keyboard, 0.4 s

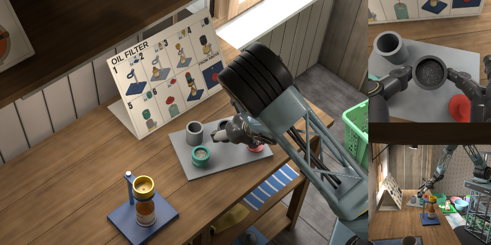R 155 1393 1113, -32 76 57, 87 0 49, 52, tips 0 -39 176, 30 99 175, 0 36 178, -30 99 175. Camera 1480, 1 77 63, 100 -1 0

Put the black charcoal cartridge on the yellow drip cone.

> a44 r56 s44 q5 x14
